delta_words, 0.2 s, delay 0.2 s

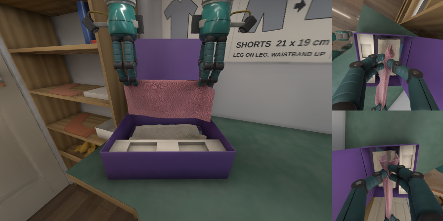R 100 48 306, 0 100 8, -1 8 -100, 0, tips 0 -8 145, 12 9 146, -12 10 145. L -92 47 313, 0 100 8, -1 -8 100, 2, tips 0 6 144, 12 -13 146, -12 -13 146. Base. Head 0 24. Camera 269, 0 41 91, 100 0 0

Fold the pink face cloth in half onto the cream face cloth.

R down 1 away 2 tipaway 0 close 1t500521488i500484492m500485493 L left 2 down 1 away 2 tipaway 0 close 2t500480488i500517493m500518492 B500500500
